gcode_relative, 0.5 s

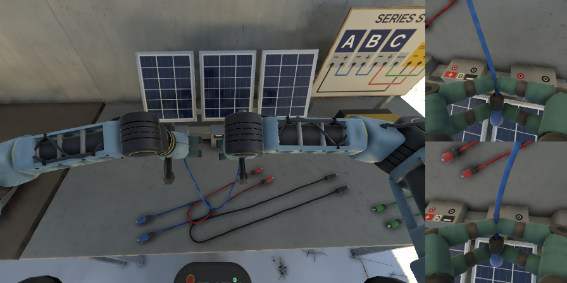R 435 -78 1042, 49 -11 -87, 0 99 -13, 0, tips 19 -4 105, 19 5 106, -19 12 107, -19 -12 107. L 434 82 1043, 48 -20 -86, 5 98 -20, 0, tips 18 7 107, 19 -8 107, -19 -11 107, -19 13 107. Base. Head 0 51. Camera 130 1 1460, 63 0 -78, 0 -100 0

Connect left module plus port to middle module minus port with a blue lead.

T1 G91 G1 X0.1 Y-0.1 Z0.0 A0.0 B0.0 C0.0 S0.1
T2 G91 G1 X0.1 Y-0.1 Z0.0
M100 (base) -0.8 17.0 0.5
